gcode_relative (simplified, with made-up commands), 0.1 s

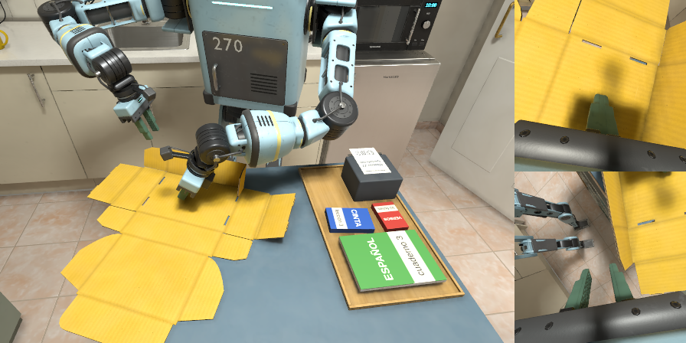R 338 -211 96, -13 24 -96, 99 0 -14, 30. L 483 -52 18, -1 -47 -88, -100 -7 4, 0. Base. Camera 1023 279 612, -74 -18 -64, -26 97 3

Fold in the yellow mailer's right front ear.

G4 P0
